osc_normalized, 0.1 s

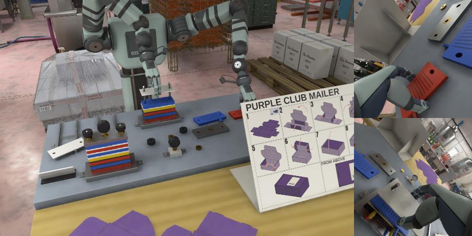R 420 -3 153, -1 1 -100, 100 -1 -1, 56, tips 13 6 104, 20 74 105, 5 75 105, -9 36 47. L 497 372 15, 0 0 -100, -100 -3 0, 60, tips 12 -3 105, 20 -75 105, 6 -76 106, -8 -34 55. Base. Camera 1526 -210 648, -84 22 -49, 28 96 -4

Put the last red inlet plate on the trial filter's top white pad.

[0.001, -0.003, -0.067, 0.000, 0.000, 0.000, -0.02, 0.000, 0.000, 0.000, 0.000, 0.000, 0.000, 0.000, 0.000, 0.000, 0.000, 0.000, 0.000, 0.000, 0.000, 0.000, 0.000, 0.000, 0.000, -0.30, 0.000, -0.007, 0.000, 0.000, 0.007, 0.000, 0.000, 0.010, 0.000, 0.000, 0.000, 0.000, 0.000, 0.000, 0.000]
